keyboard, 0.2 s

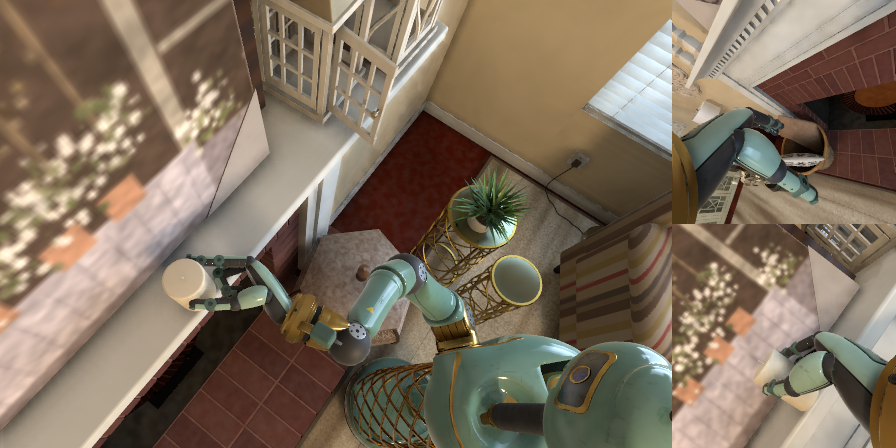R -121 521 127, -96 -17 -21, -23 7 97, 21, tips 15 21 107, 21 76 108, 5 33 54. L -44 747 -281, 0 100 0, 99 0 16, 81, tips 13 10 103, 18 -89 104, 3 -90 105. Camera 2100, 8 92 39, 100 -9 0

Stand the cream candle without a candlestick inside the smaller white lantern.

R> r11 w1 x15 L> a1
